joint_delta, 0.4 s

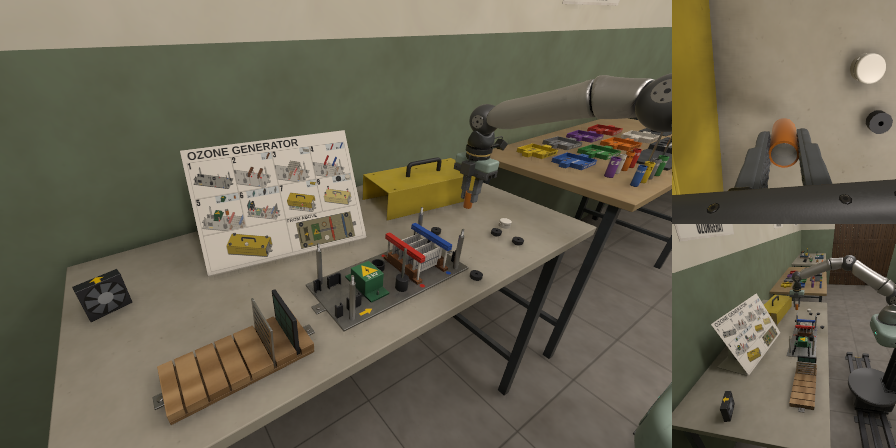R joints 27 57 36 62 -31 70 -84, 697 -114 71, 0 0 -100, -100 0 0, 24. Torso joints 474. Base. Camera 136 697 511, 74 -45 -51, -53 -85 -1

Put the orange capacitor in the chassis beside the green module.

R466431515471532591520490 B500500500
